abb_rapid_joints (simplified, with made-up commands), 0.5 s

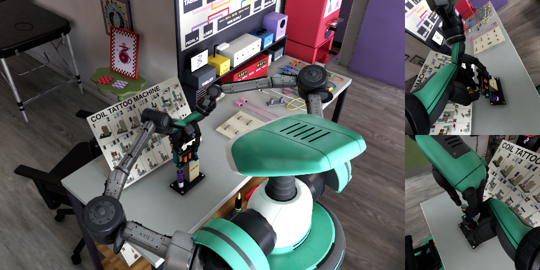R joints -47 127 51 103 141 -48 1, 461 -111 1074, -41 35 -84, 79 59 -14, 22, tips 15 21 124, 15 73 125, 6 43 74, -10 40 66, -21 39 59. L joints 101 27 -80 96 98 -63 -1, 464 -73 1111, 0 -3 -100, -33 94 -3, 10, tips 15 -29 125, 15 -64 126, 6 -44 74, -10 -40 66, -21 -39 59. Torso joints 278. Base. Camera -223 566 1950, 51 -56 -65, -74 -67 0
T_ROB_R: MoveAbsJ [-47.2,126.9,50.7,103.2,141.4,-47.8,1.2], v10, fine, tool0;
T_ROB_R: g_MoveTo 22.2;
T_ROB_R: Set_thumb [15.1,20.9,124.3];
T_ROB_R: Set_index [15.0,73.0,125.5];
T_ROB_R: Set_middle [6.2,43.2,74.0];
T_ROB_R: Set_ring [-9.8,39.9,65.7];
T_ROB_R: Set_little [-21.0,39.4,59.4];
T_ROB_L: MoveAbsJ [101.4,27.1,-80.4,96.0,98.0,-63.1,-0.6], v10, fine, tool0;
T_ROB_L: g_MoveTo 9.9;
T_ROB_L: Set_thumb [15.1,-28.9,124.6];
T_ROB_L: Set_index [15.0,-64.0,126.0];
T_ROB_L: Set_middle [6.4,-43.5,74.0];
T_ROB_L: Set_ring [-10.2,-39.8,66.2];
T_ROB_L: Set_little [-21.2,-39.5,59.2];
Set_torso [277.7];
Set_base [0.0,0.0,0.0];

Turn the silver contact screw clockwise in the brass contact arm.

T_ROB_R: MoveAbsJ [-46.8,126.3,50.3,104.2,141.0,-47.6,1.5], v10, fine, tool0;
T_ROB_R: g_MoveTo 21.2;
T_ROB_R: Set_thumb [15.4,20.6,124.0];
T_ROB_R: Set_index [14.7,69.7,124.6];
T_ROB_R: Set_middle [6.2,43.3,74.2];
T_ROB_R: Set_ring [-9.9,39.8,65.7];
T_ROB_R: Set_little [-21.5,39.5,58.8];
T_ROB_L: MoveAbsJ [101.4,27.1,-80.4,96.1,97.9,-63.1,-0.5], v10, fine, tool0;
T_ROB_L: g_MoveTo 10.5;
T_ROB_L: Set_thumb [15.2,-29.0,124.6];
T_ROB_L: Set_index [14.8,-64.0,126.0];
T_ROB_L: Set_middle [6.4,-44.0,73.4];
T_ROB_L: Set_ring [-10.3,-39.9,66.1];
T_ROB_L: Set_little [-20.9,-39.4,59.3];
Set_base [0.1,0.0,0.0];
